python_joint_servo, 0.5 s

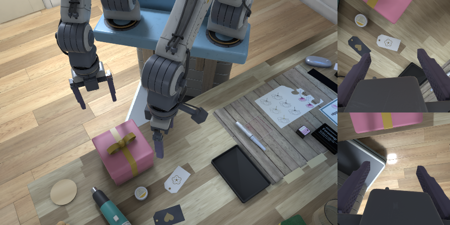R joints -7 16 119 0 45 -24, 634 -145 173, -1 -1 -100, 51 -86 0, 80. L joints -13 30 89 0 62 -80, 732 81 208, -1 0 -100, -100 5 1, 80. Torso joints 641. Camera 1071 170 844, -55 -13 -83, -22 97 0
right.servo_j([-0.114, 0.285, 2.070, -0.006, 0.793, -0.422])
right.gripper.move(0.080)
left.servo_j([-0.226, 0.516, 1.554, 0.000, 1.080, -1.393])
left.gripper.move(0.080)
torso.move(0.641)

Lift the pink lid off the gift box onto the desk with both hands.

right.servo_j([-0.161, 0.379, 2.024, 0.002, 0.740, -0.571])
left.servo_j([-0.306, 0.784, 1.234, 0.003, 1.124, -1.901])
